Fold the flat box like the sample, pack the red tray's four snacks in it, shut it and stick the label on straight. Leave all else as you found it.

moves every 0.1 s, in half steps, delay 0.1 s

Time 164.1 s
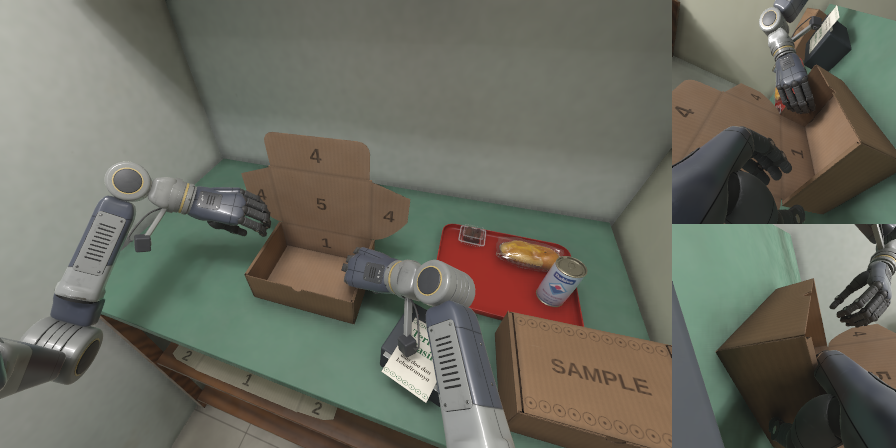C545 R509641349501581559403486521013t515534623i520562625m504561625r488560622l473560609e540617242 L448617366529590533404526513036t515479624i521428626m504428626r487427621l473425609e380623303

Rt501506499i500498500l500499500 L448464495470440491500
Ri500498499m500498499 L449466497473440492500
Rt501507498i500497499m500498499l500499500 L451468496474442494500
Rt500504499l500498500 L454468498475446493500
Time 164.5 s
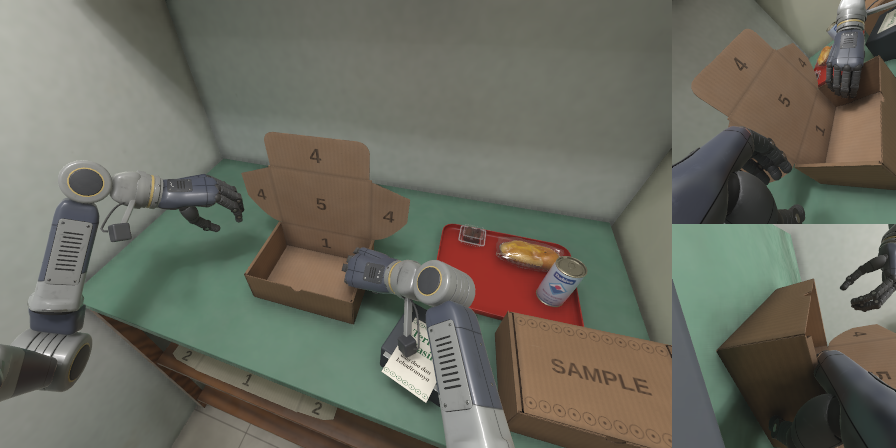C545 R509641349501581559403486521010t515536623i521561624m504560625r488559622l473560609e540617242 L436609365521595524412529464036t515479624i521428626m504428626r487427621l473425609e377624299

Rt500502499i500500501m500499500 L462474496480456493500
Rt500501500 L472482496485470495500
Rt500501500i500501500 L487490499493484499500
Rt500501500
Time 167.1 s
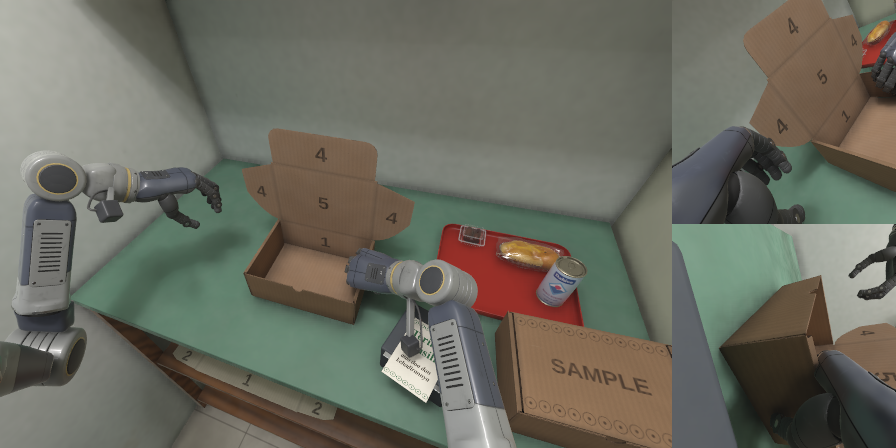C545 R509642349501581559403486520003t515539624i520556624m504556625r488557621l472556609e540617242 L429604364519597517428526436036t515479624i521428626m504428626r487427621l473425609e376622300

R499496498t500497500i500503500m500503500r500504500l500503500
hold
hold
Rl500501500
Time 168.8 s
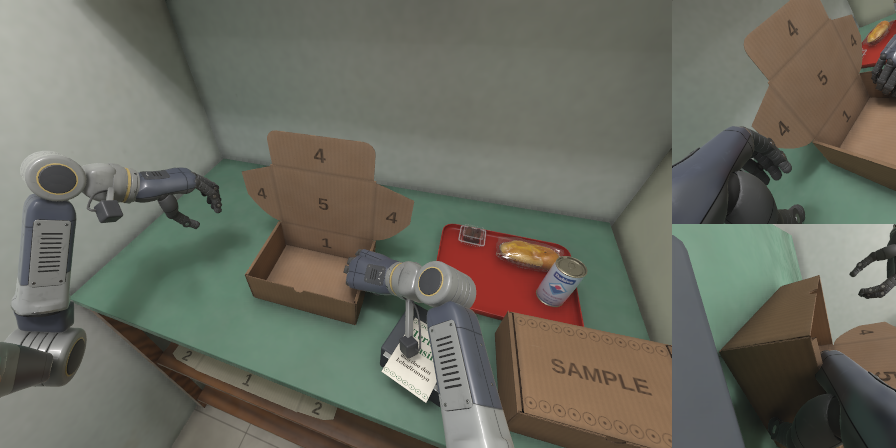C545 R509643349501581558403486521011t515533624i521560625m504557625r488559622l472557609e540617242 L429604364519597517428526436036t515479624i521428626m504428626r487427621l473425609e376622300

Ri500495500m500502500l501499500
R502514499i500495500r500495500
R502514499i500495500r500499500
Rt500504499i499498499m500499499r500498499l500499500
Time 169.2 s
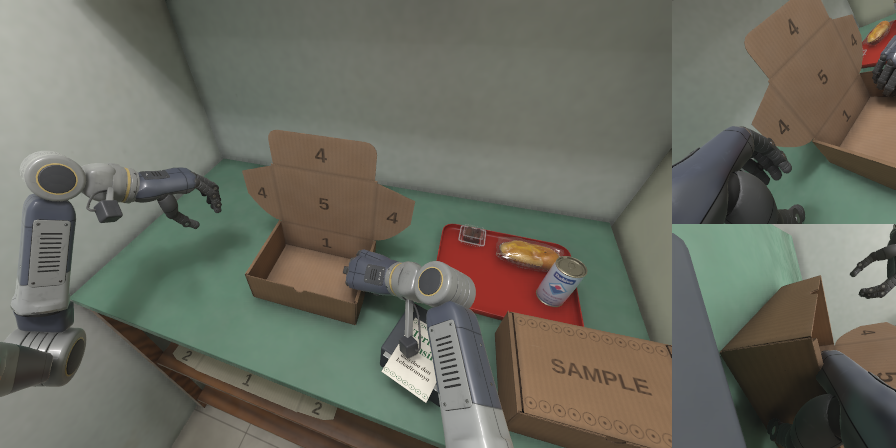C545 R509643349500581558403486521010t515532624i521554626m504559625r488553622l473555610e540617242 L429604364519597517428526436036t515479624i521428626m504428626r487427621l473425609e376622300

Rt501512497i499495498m500497499r500498499
Rt502519494i499493496m500495498r500497499
Ri499492496l500499499
R499514498t502518494i499491496m500496499l500498499
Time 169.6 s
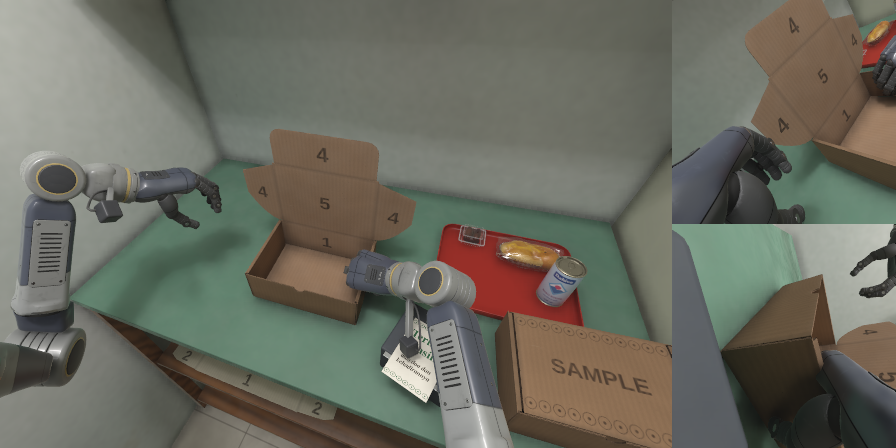C545 R509643349501582558403486521004t515535624i521552625m504556624r488552622l473554610e540617242 L429604364519597517428526436036t515479624i521428626m504428626r487427621l473425609e376622300

Rr501496498
Rl500499500
R497512499502498495500
R496514500501498493500r500497499
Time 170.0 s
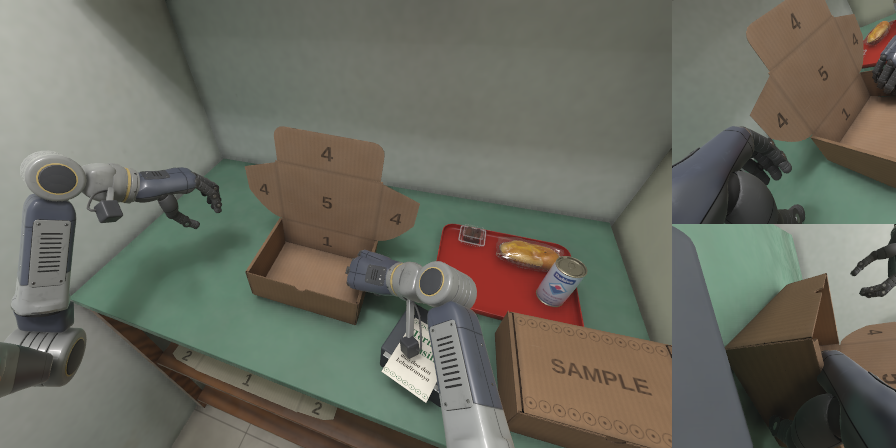C545 R509643349501582558403486521002t515536624i520552625m504553623r488552621l472553609e540617242 L429604364519597517428526436036t515479624i521428626m504428626r487427621l473425609e376622300

R496516500501500493500t501517494i500490496
R496522500501500493500
R496528500
R497532499
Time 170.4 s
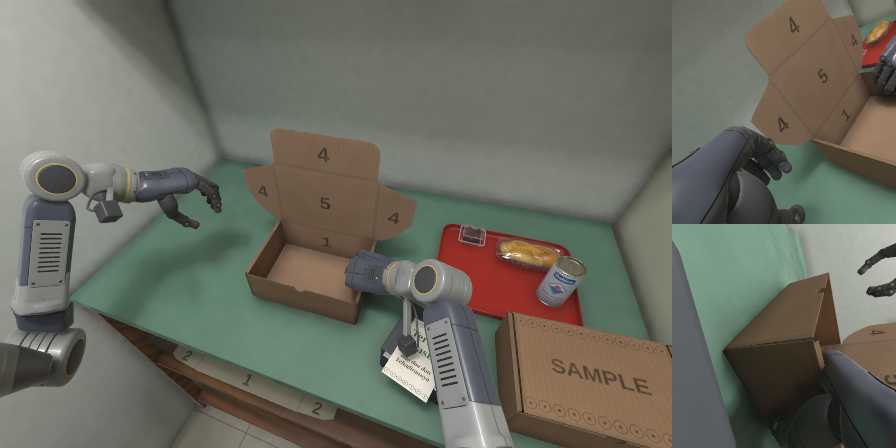C545 R509643349504582557403490521002t515536624i520552625m504553623r487552621l472552609e540616243 L429604364519597517428526436036t515479624i521428626m504428626r487427621l473425609e376622300

R497534499e497508493
R497532499
hold
hold
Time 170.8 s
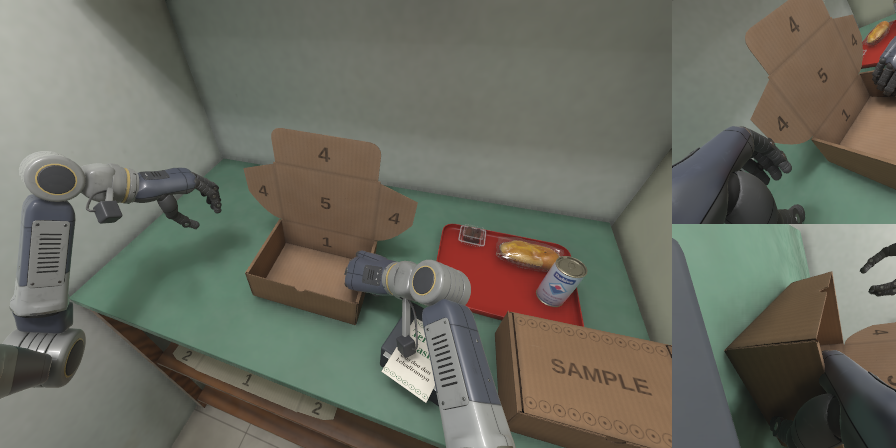C545 R509644349505582557403491522002t514536624i520552625m504553623r487552621l472552609e541615243 L429604364519597517428526436036t515479624i521428626m504428626r487427621l473425609e376622300

R497518499t502509497i500495498r500499500
R497508499t500501500i500500501m500499500r500499500
R497498499t500499500i500501500m500502500r500501500l500502500
R499488498t500498500i500503500m500503500r500503500l500503500
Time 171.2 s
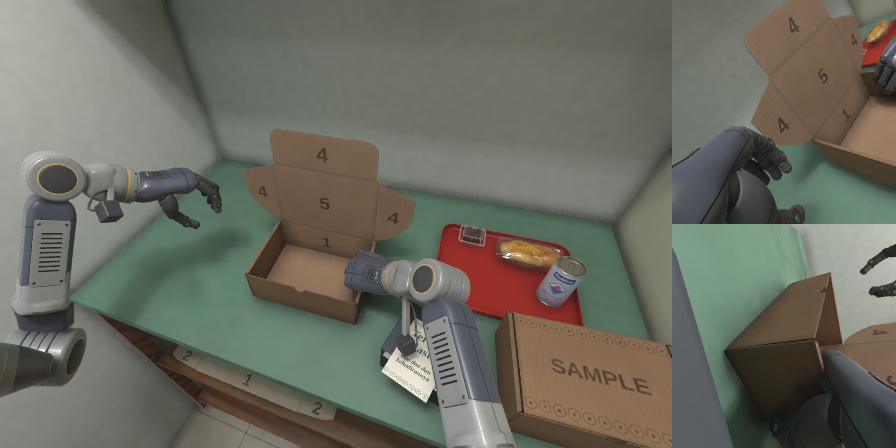C545 R509644349505583556403491521004t514534624i520553626m504553623r487552622l472553609e541615243 L429604364519597517428525436036t515479624i521428626m504428626r487427621l473425609e375622300

R502472499503498503500t500497499i500504499m500505500r500505500l500505500
R506460498500498506500t500493500i500511500m500509501r500509499l498511501
R508452494496500510500t501485500i500519500m500516501r500519500l500516501
R510442494492504512500t501480501i500523501m500518502r500523500l501519501
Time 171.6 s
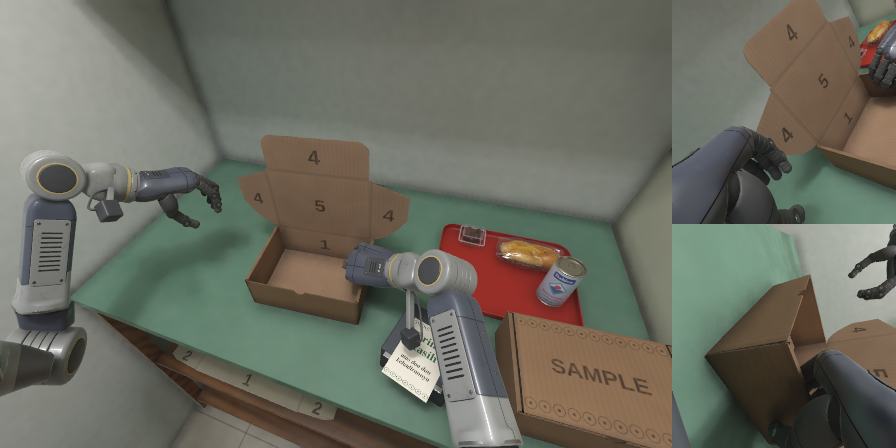C545 R509637349502583556403488520018t514528624i520561625m504561624r487560621l471562610e542614244 L429604364519597517428526436036t515479624i521428626m504428626r487427621l473425609e375622300

R513428488487508516500t501486500m500517501l501517500
R517416484482514520500r500510500l500513499e525466509
R529426475479528524500e528474495
R543444469477542523500
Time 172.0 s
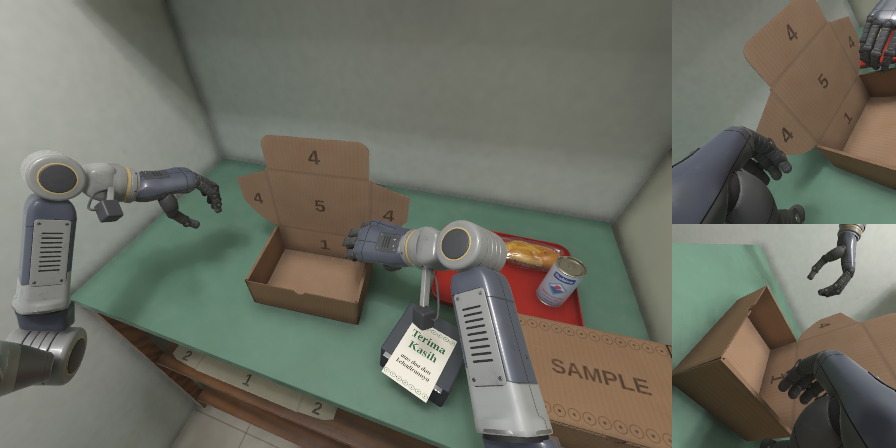C545 R513621346495588547408478531053t515512624i520581626m504581625r487581622l472583610e547608246 L429604364519597517428525436036t515479624i521428626m504428626r487427621l473425609e375622300

R549460467478550520500
R552468468478552520500
R550474469477552518500
R547476472479548517500
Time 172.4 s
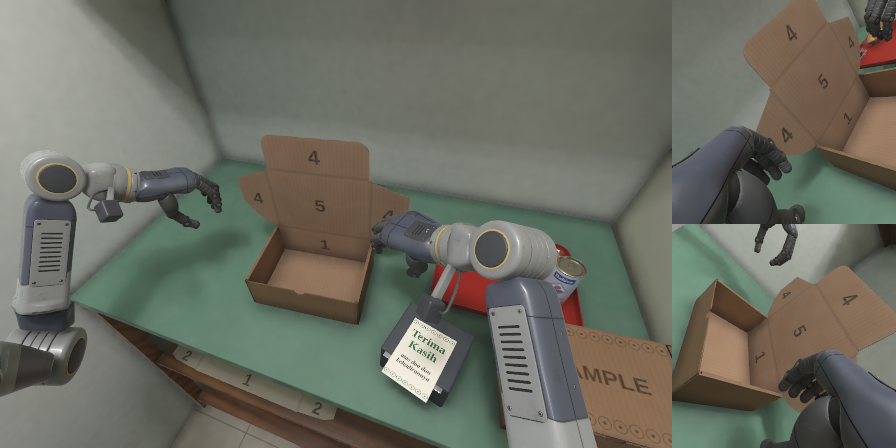C545 R524613339495594533430473567054t515512624i520581626m504581625r487582622l472584609e551607240 L429604364519597517428526436036t515479624i521428626m504428626r487427621l473425609e375622300

R538480478484538513500
R525484483489526509500
R513492490495514504500
hold
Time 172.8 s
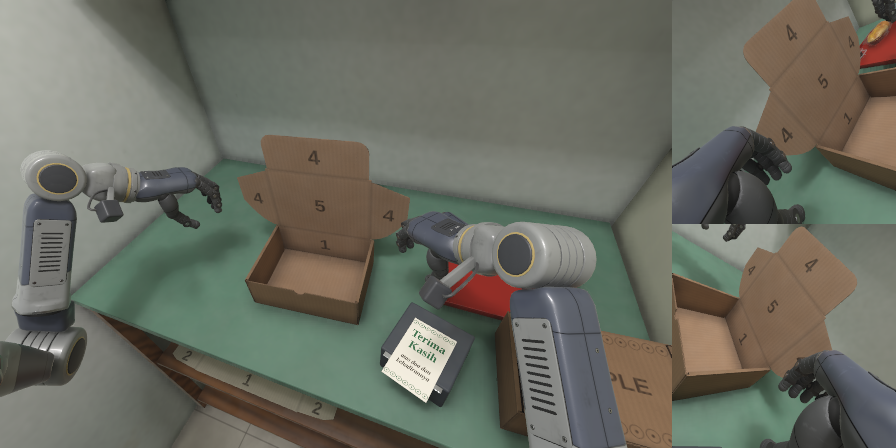C545 R531609334494597524453476585054t515512624i520581626m504581625r487582622l472584609e554606236 L429604364519597517428525436036t515479624i521428626m504428626r487427621l473425609e375622300

hold
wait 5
R497500497
L497498499 B500499501
R496498500 L496498500 B500497501
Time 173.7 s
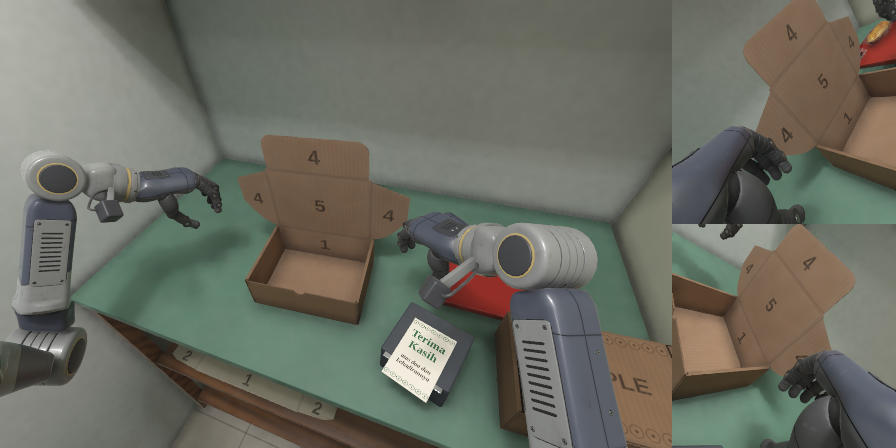C545 R531609334494597524453476585054t515512624i520581626m504581625r487582622l472584609e554606236 L429604364519597517428525436036t515479624i521428626m504428626r487427621l473425609e375622300

R496498500 L496498502 B501496502
R495500498500502500500e504494500 L496498502500502500500 B501495502
R493500499e503494501 L495500504 B501494503
R493498499 L493500505 B501492504
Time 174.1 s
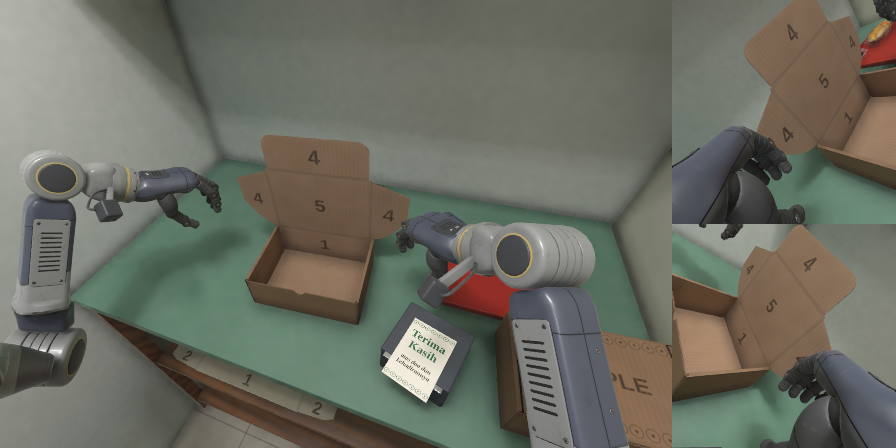C545 R531610334494597524453477585054t515512624i520581626m504581625r487582622l472584609e555606236 L429604364519597517428525436036t515479624i521428626m504428626r487427621l473425609e376622300

R488498498501502502500 L491498504500502500500 B501491504
R488500498 L491498506 B501490504
R487498501500502500500 L490498506500502500500 B501489505
R486498501 L488498509500502500500 B502488506
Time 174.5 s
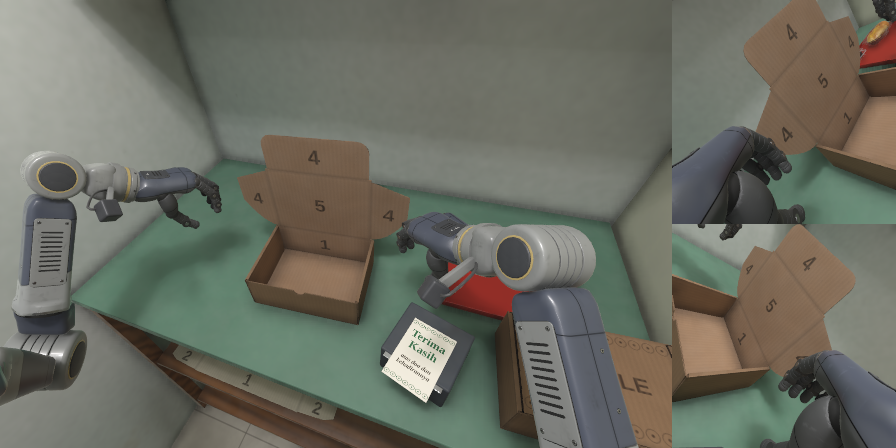C545 R531609334494597524453476585054t515512624i520581626m504581625r487582622l472584609e558606236 L429604364519597517428525436036t515479624i521428626m504428626r487427621l473425609e378621298

R485500499500502500500 L488498509 B502488506
R487500499500504500500 L489500511500502500500 B502487506
R485498499 L486500509500504500500 B502486507
R483498500500502500500 L486498509 B502485507
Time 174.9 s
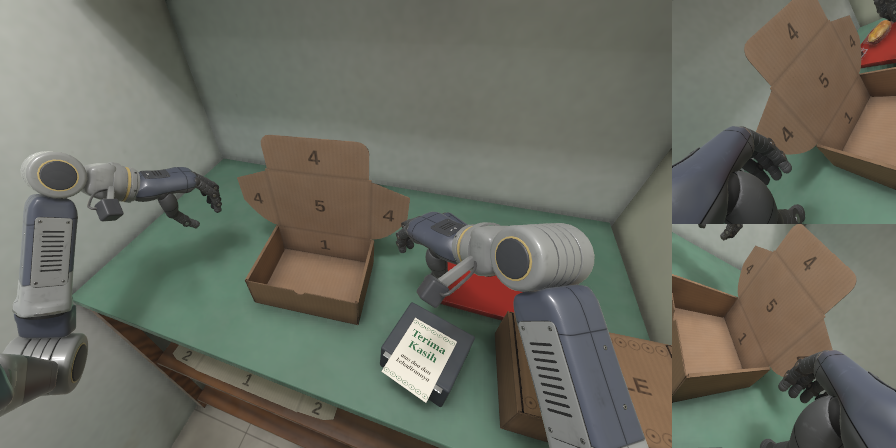C545 R531609334494597523453477585054t515512624i520581626m504581625r487582622l472584609e564606238 L429604365519597516428525435036t515479624i521428626m504428626r487427621l473425609e382620295

R483500500500502500500 L487498511500502500500e489490504 B502485507
R484498502500504500500 L485498512500504500500 B502484507
R482498502 L484498510 B502484508
R481498500500502500500 L485498512500502500500 B502484508
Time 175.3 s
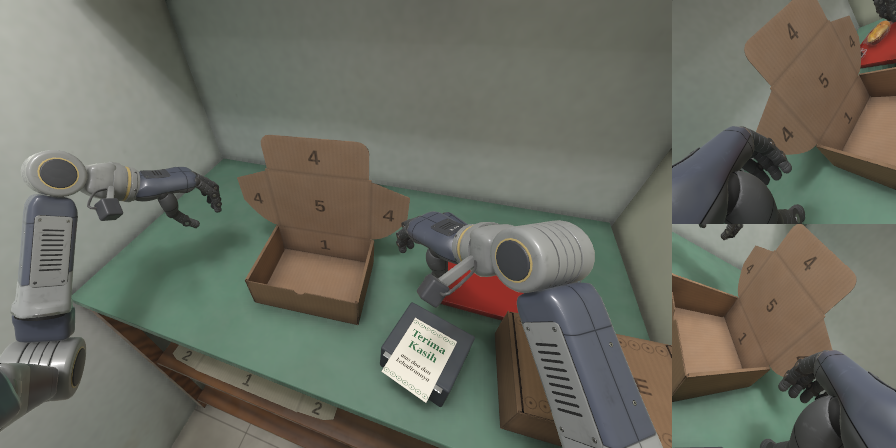C545 R531609335494597523453477585054t515512624i520581626m504581625r487582622l472584609e568606239 L429604365519597516428525436036t515479624i521428626m504428626r487427621l473425609e384618292

R481500500500504500500 L485498511502502499500 B502484507
R481500500 L485498511503504501500 B502483507
R481498500502502499500 L485498511 B502484508
R484498501502504499500 L485498511500504500500 B502484508
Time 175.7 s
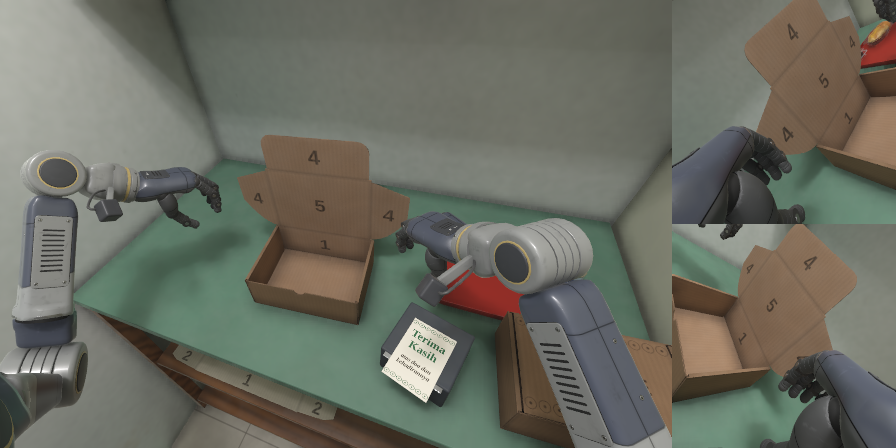C545 R531610334494597523453477585054t515512624i520581626m504581625r487582622l472584609e573607241 L428604365519597517428525436036t515479624i521428626m504428626r487427621l473425609e388617289

R482500502 L485500511 B502484507
R482498501501502502500 L486500510500502500500 B502485507
R485498500501502502500 L488498510500502500500 B502486507
R485498500500504500500 L486498510500502500500 B502486507
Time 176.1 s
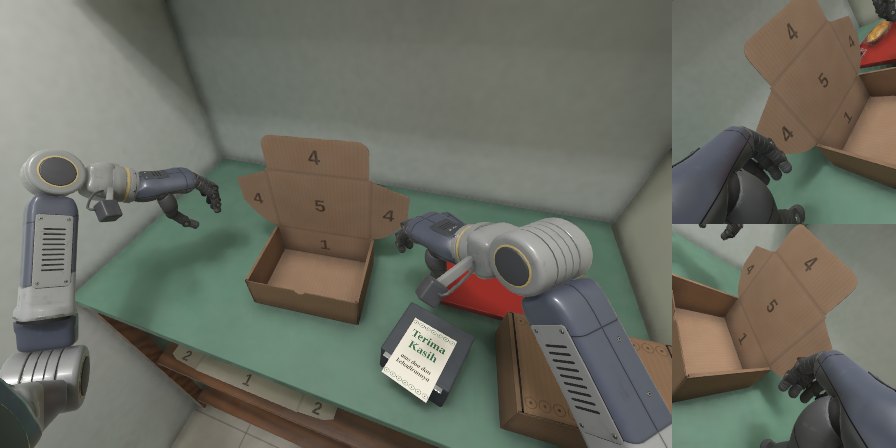C545 R531609335494597524453476585054t515512624i520581626m504581625r487582622l472584609e578607243 L428604364519597517428525436036t515479624i521428626m504428626r487427621l473425609e392615287

R484500501 L486498510500502500500 B502486506
R485500500500502500500 L490498509500502500500 B502487506
R487498499 L490498507500502500500 B501488505
R487498499500502500500 L489498507 B501489505
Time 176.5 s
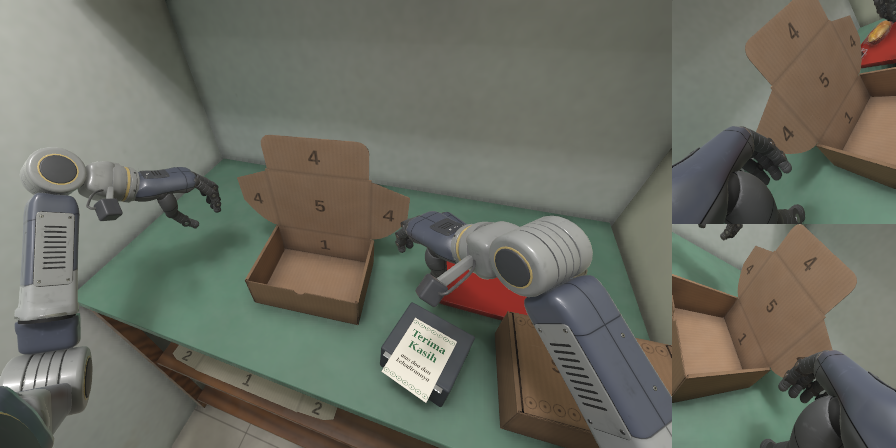C545 R531610335494597523453477585054t515512624i520581626m504581625r487582622l472584609e582607245 L428604365519597516428525435036t515479624i521428626m504428626r487427621l473425609e395613285

R489498499e502494506 L491498505500502500500 B501491505
R491498498500502500500 L493498504 B501492504
R492500500 L493500506502502499500 B501493503
R494500500 L495498503 B501493503
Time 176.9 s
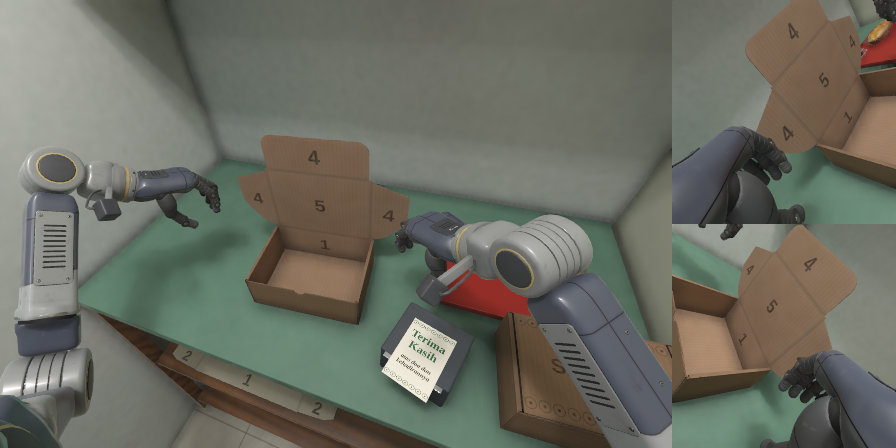C545 R530609334494597523453477585054t515512624i520581626m504581625r487582622l472584609e585606247 L428604365519597516428525435036t515479624i521428626m504428626r487427621l473425609e398611284

R496498499 L496498501500502502500 B501495503
R497498497 L498498500 B501496502
R497498497500502500500
hold
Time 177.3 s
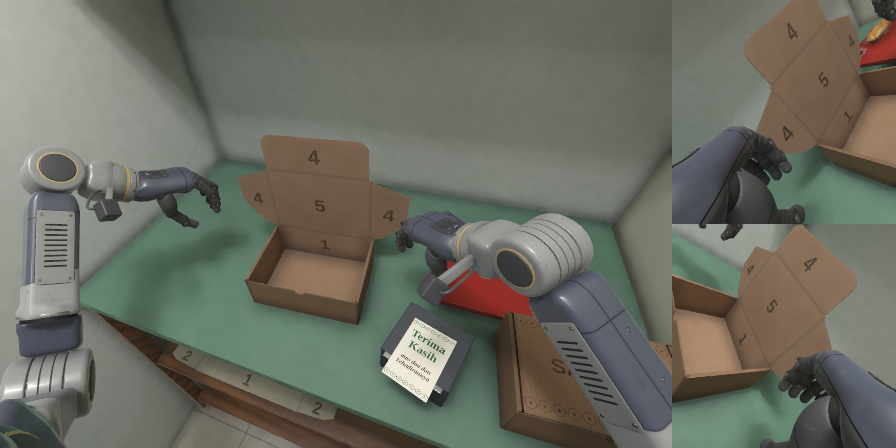C545 R531609335494597523453477585054t515512624i520581626m504581625r487582622l472584609e586606248 L428604365519597517428525436036t515479624i521428626m504428626r487427621l473425609e399611283

L500498498
hold
hold
hold
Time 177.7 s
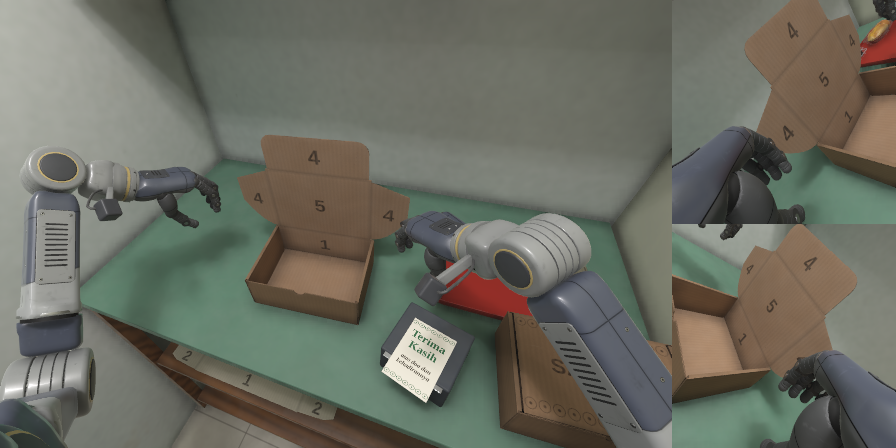C545 R530609335494597523453477585054t515512624i520581626m504581625r487582622l472584609e586606248 L428604365519597517428525436036t515479624i521428626m504428626r487427621l473425609e399611284

R524502506500508500500t500495501i501506500m500506500r501505500l500505500
R548504517500516502500t500487501i501514500m500514500r501514500l500512497
R568508526500524502500t500487500i500514500m500514500r500514500l500511496
R582510533499530502500
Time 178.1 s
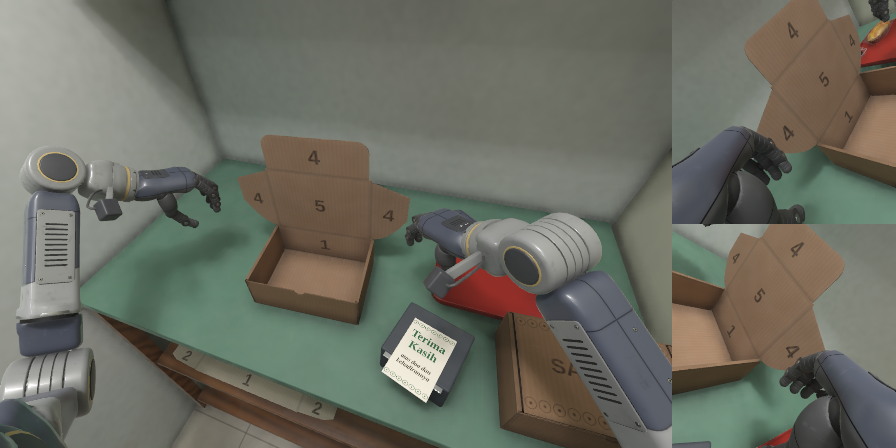C545 R539611339496597523463477590078t515501625i521594626m504594625r488595622l472594607e587606246 L428604365519597517428525436036t515479624i521428626m504428626r487427621l473425609e399611284

R589510536499532502500
R589508536500532502500
R587508536500532502500t500499500e509488502
R589510536498532500500
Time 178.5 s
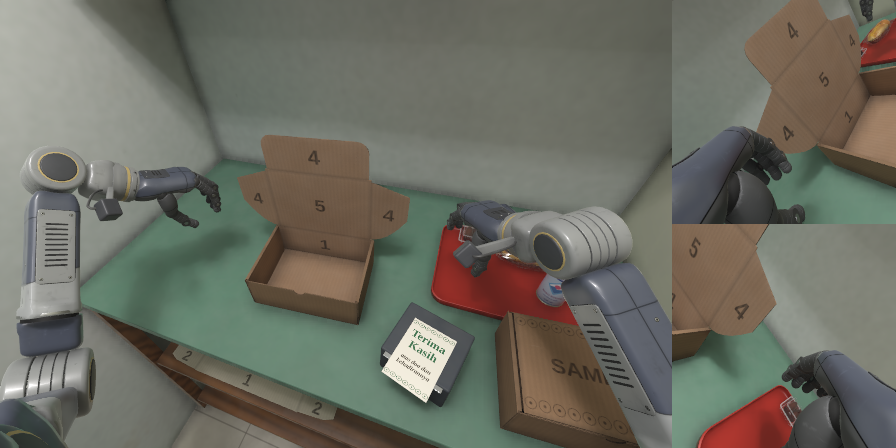C545 R557613346499597523484477596084t515497624i521596626m504596625r487597622l473594607e588606245 L428604365519597517428525436036t515479624i521428626m504428626r487427621l473425609e399611284

R590510537500532500500
R590510537500532502500
R589510536500532502500
R587508536500532502500
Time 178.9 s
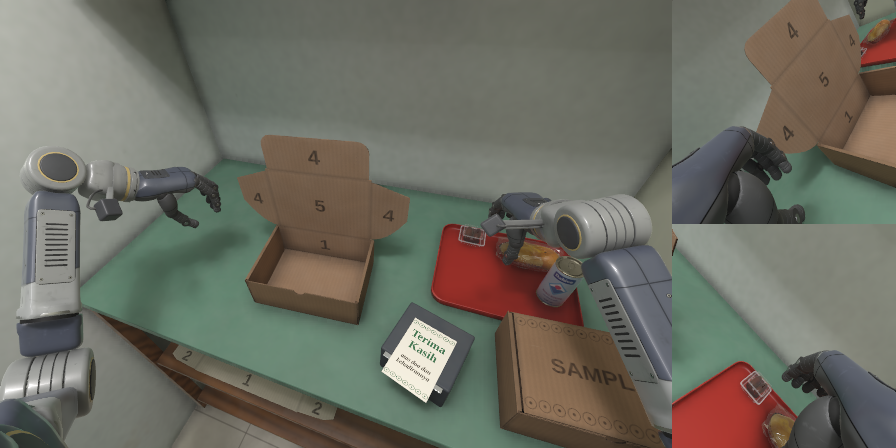C545 R577615354503598521508478597085t515497624i521596626m504597625r487597622l473594607e589603247 L428604365519597517428525436036t515479624i521428626m504428626r487427621l473425609e399611284

R583508535500532502500
R580508532500530500500
R564506525500522500500e499472523
R546504518500516500500
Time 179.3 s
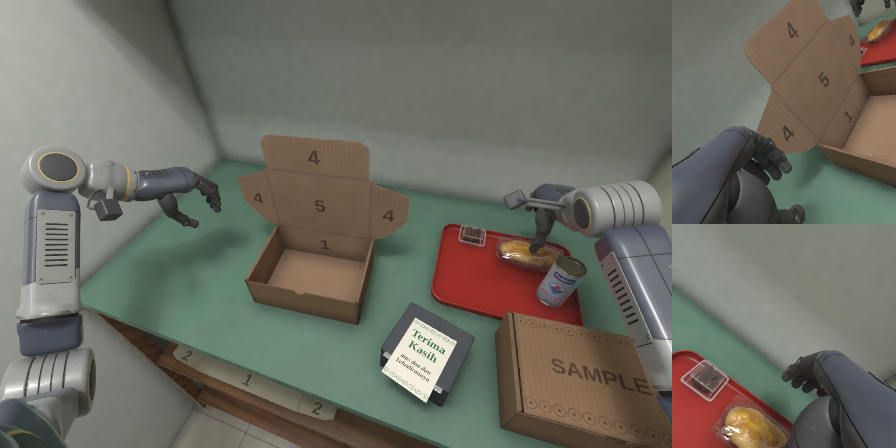C545 R595618362507598520531479593085t515497624i521596626m504597625r487597622l473594607e589598252 L428604365519597517428525436036t515479624i521428626m504428626r487427621l473425609e399611283

R523502509500510500500
hold
R501498498502500500500
hold
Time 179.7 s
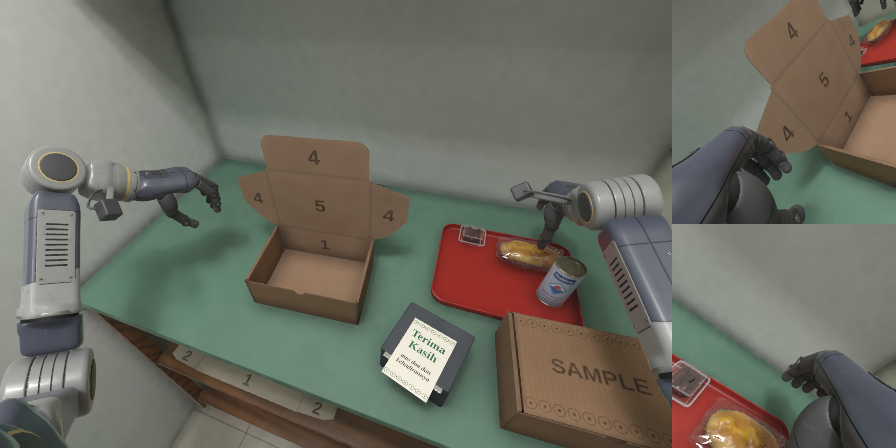C545 R600618364507598519536480591085t515497624i521596626m504597625r487597622l473594607e588595255 L428604365519597517428525436036t515479624i521428626m504428626r487427621l473425609e399611283

hold
hold
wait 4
R503520497t500505500i500497500m500495500r500496500l499500500
R505544497
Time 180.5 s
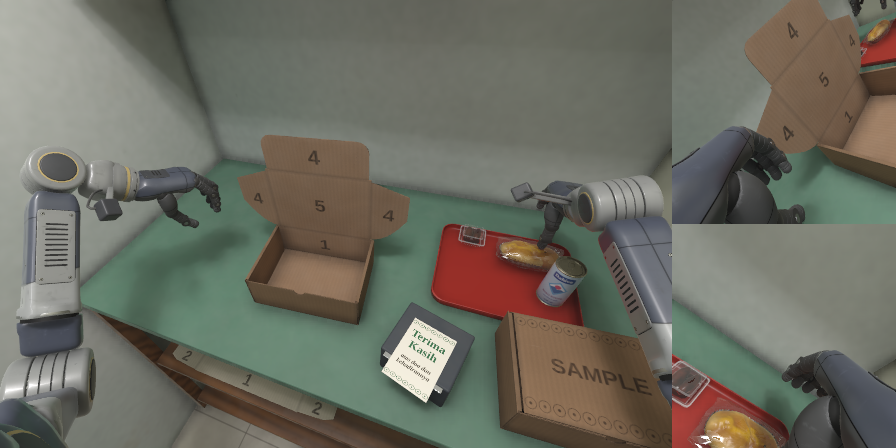C545 R600618364508598520536479591084t515497624i521596626m504596625r487597622l473594607e589595254 L428604365519597517428525436036t515479624i521428626m504428626r487427621l473425609e399611283

R507558494i500497500r500496500
R505560497500498500500t500503500i501500500m500499500
R503556497t500508501i500497500m500498500l500502499
R501550496t500499500i500499500m501500500
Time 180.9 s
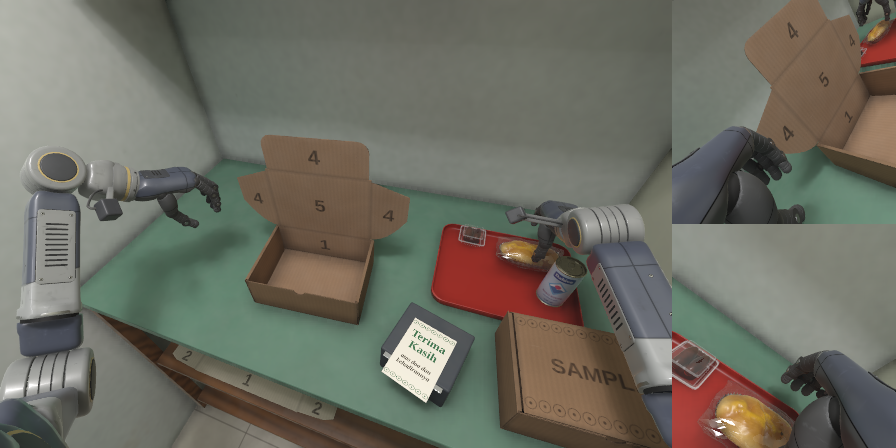C545 R601632364507598519535479591074t515503624i521593626m504592625r487593622l472592608e587600252 L428604365519597517428525436036t515479624i521428626m504428626r487427621l473425609e399611284

R500542498t500497500
R500538498m500501500
R500522498l499503499
hold
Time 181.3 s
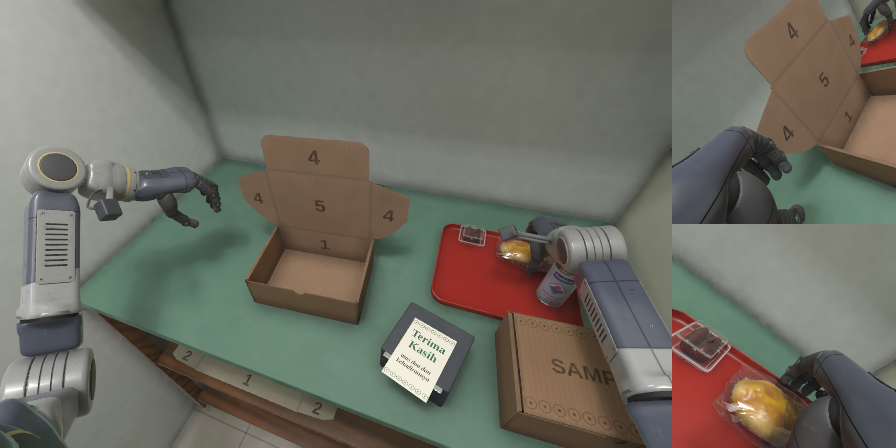C545 R601641364507598519535479591075t515502625i521592626m504592625r487593622l473591609e585604252 L428604365519597517428525436036t515479624i521428626m504428626r487427621l473425609e399611283

hold
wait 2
Rt500503500i500498500m500496500r500497500l500496501
Rt500511500i500490500m500488500r500489500l500488501
Rm500488500r500489500l500489501
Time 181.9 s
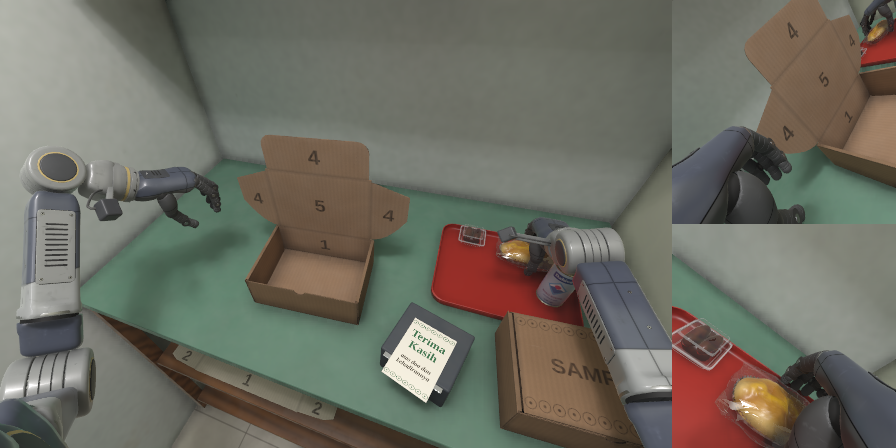C545 R601641364507598519535479591074t515502625i521591626m504591625r487592622l473591608e584604251 L428604365519597517428525436036t515479624i521428626m504428626r487427621l473425609e399611283

Rt500510500i500491500m500495500r500490500l500498499
Rt500503500i500496500m500495500r500495500l500499499
Rt500503500i500496500
Rt500503500i500496500
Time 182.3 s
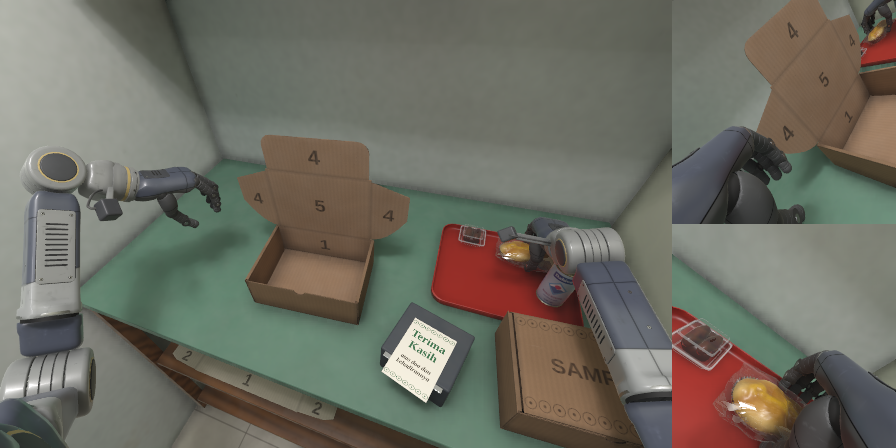C545 R601641364507598519535479591056t515511625i521582626m504582626r487580622l473583609e584604251 L428604365519597517428525436036t515479624i521428626m504428626r487427621l473425609e399611283

hold
Rt500504500
Rt500504500
Rt500505500
Rt500502499i500497499r500493500l500494500
R501496496r500492500
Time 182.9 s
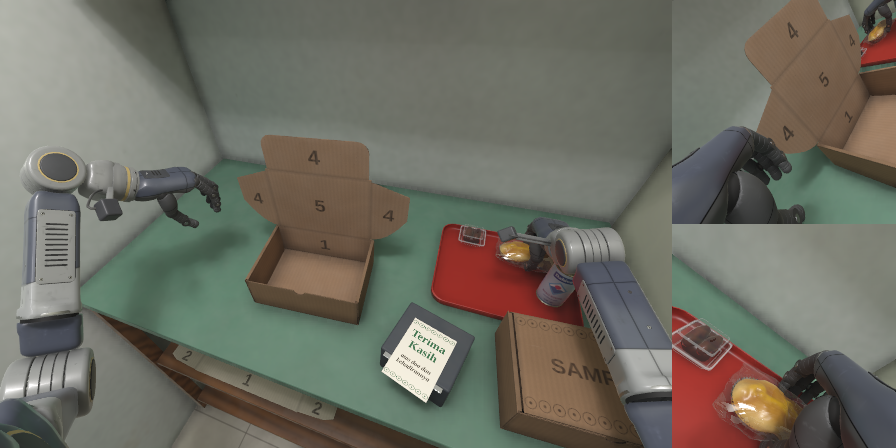C545 R601641364507598519535479591052t515512625i521579626m504579626r487580622l473580609e584604251 L428604365519597517428525436036t515479624i521428626m504428626r487427621l473425609e399611283

R501484496t500502500m500498500l500495500
R501472498i500498500e509486504
R500464498e510482506
R500462498
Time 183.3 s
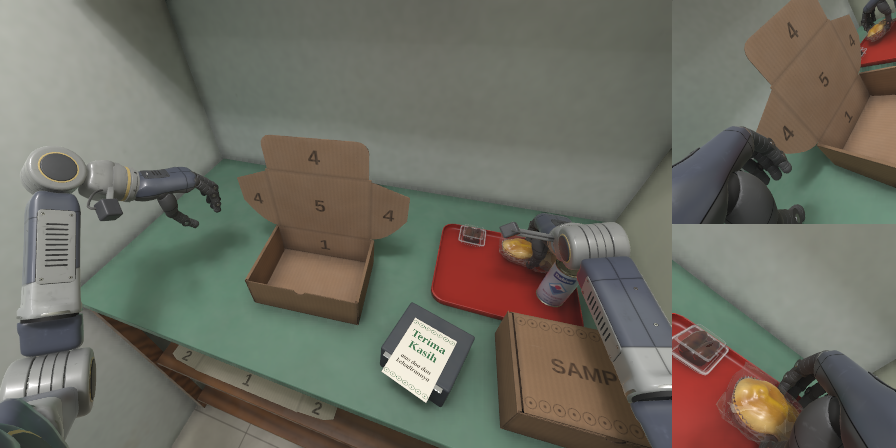C545 R601637364507598519535479591051t515511625i521577625m504578626r487573622l473574609e586603251 L428604365519597517428525436036t515479624i521428626m504428626r487427621l473425609e399611284

R501456498i500498500
R501452498r500499499l500499500
R501450498m500499500
R499456496t500503500r500499500
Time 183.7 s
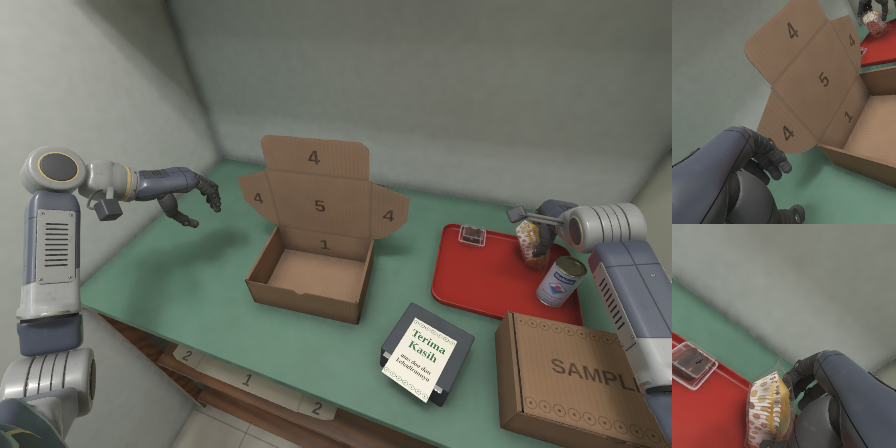C545 R601628364507598519535479591050t515512625i521577626m504577626r487571621l473574609e587600252 L428604365519597517428525436036t515479624i521428626m504428626r487427621l473425609e399611283

R499474496i500497500m500499500
Rt500504500l500499500
Rm500499500r500499500
Rl500499500
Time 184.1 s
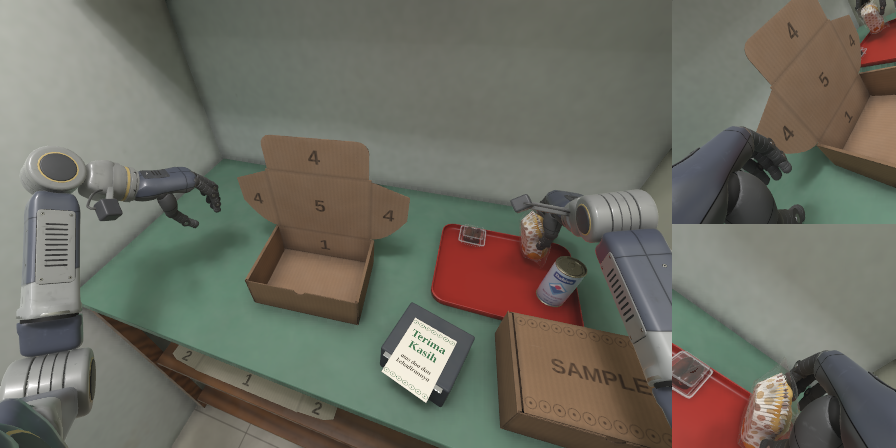C545 R601623364507598519535479591048t515513625i521576626m504576626r487571622l473573609e588598253 L428604365519597517428525436036t515479624i521428626m504428626r487427621l473425609e399611283

Rm500499500r500499500l499499500
Ri500497500r500499500
R501498498m500499500l500499500
Rr500499500l500499500
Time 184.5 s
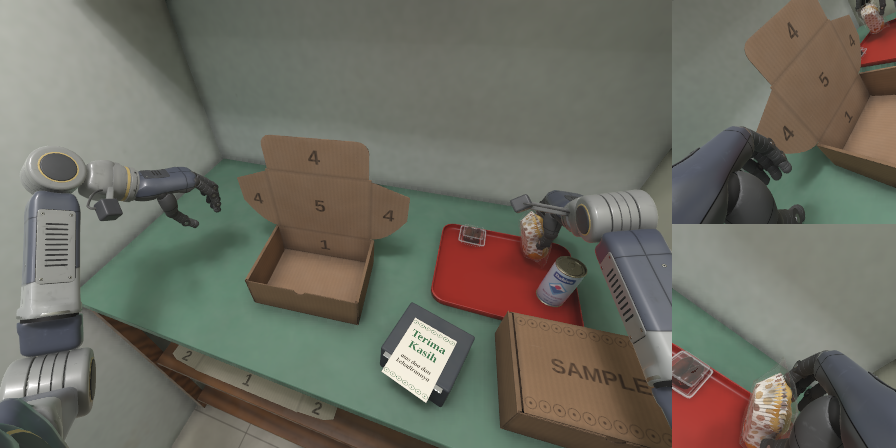C545 R601624364507598519535479591047t515513625i521576626m504575626r487570622l472572609e588598253 L428604365519597517428525436036t515479624i521428626m504428626r487427621l473425609e399611283

Rt500503499i500497499m500499499r500499500l500498500
Rr500499500
Rm500499500
Rt500503500i500498500
R492498492
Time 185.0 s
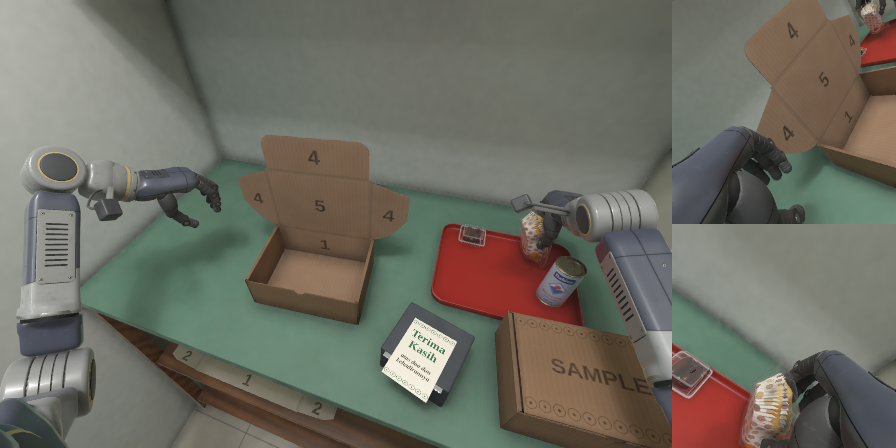C545 R601624364507598519535479591045t515514624i521574625m504574625r487568622l472570609e588598253 L428604365519597517428525436036t515479624i521428626m504428626r487427621l473425609e399611283

R474500480
R460502471
R453502466
R453506468r500499500e500522482
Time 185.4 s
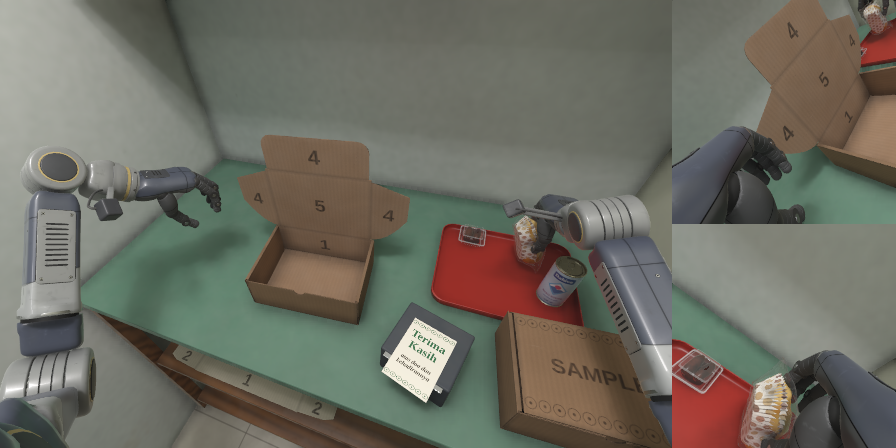C545 R595624360508598520535479591045t515514624i521575626m504573625r487568622l472570609e587603249 L428604365519597517428525436036t515479624i521428626m504428626r487427621l473425609e399611283

R460514473
R466520480
R469522491
R469522499
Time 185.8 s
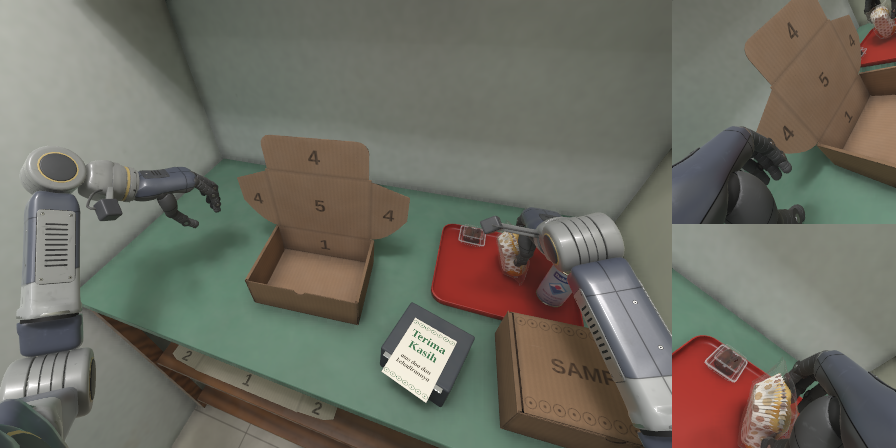C545 R587627355508598520535479591045t515514624i521574626m504573625r487567622l472570609e587607247 L428604365519597517428525436036t515479624i521428626m504428626r487427621l473425609e399611284

R468518504
R468518506
R471520507
R473524507
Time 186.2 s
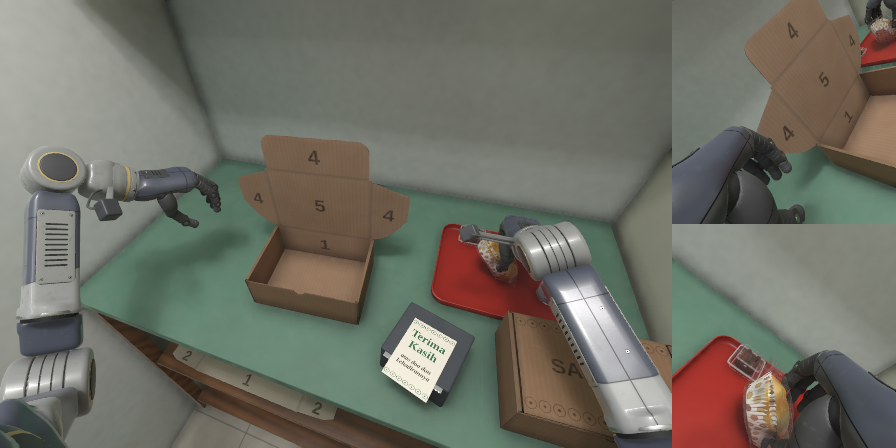C545 R580632356508598519535479591044t515515624i521574626m504573625r487567622l472570609e584609248 L428604365519597517428525436036t515479624i521428626m504428626r487427621l473425609e399611284

R477526506
R481526505
R486528503
R492528500
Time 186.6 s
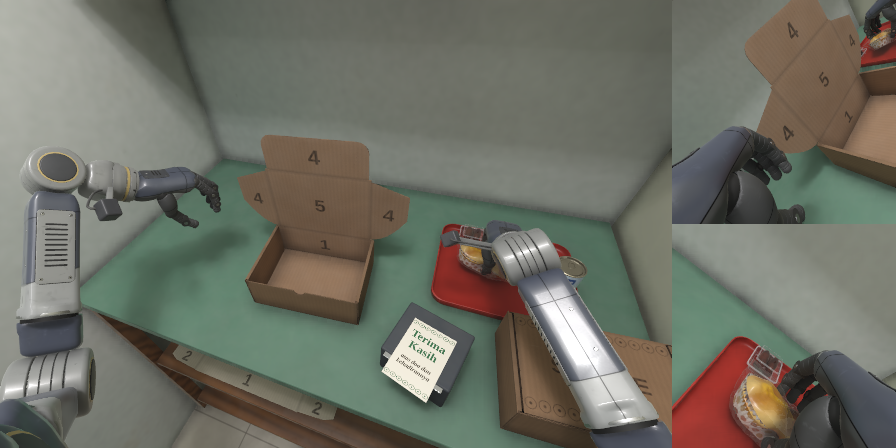C545 R574637358508598520535479591044t515515624i521574626m504573625r488568621l472570609e580610249 L428604365519597517428525436036t515479624i521428626m504428626r487427621l473425609e399611284

R499524496r500500501
Rr499500500
hold
R504512493r500499500
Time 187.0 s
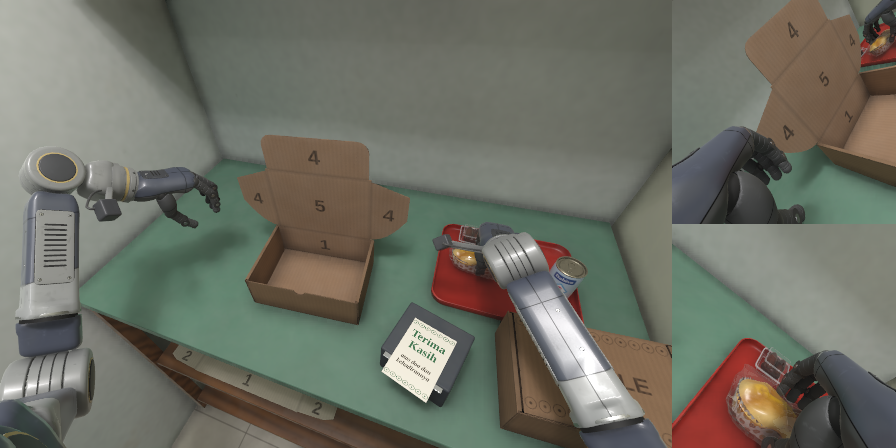C545 R572639360509598520534478591044t514515624i521574626m504573625r487572621l472570609e579611250 L428604365519597517428525436036t515479624i521428626m504428626r487427621l473425609e399611284

Rr500500501
R504510493r500501500
R504502493t501497500i500503500m500505500r500506501l500504501
R505490495t500489501i500513501m500514501r500514501l500518501
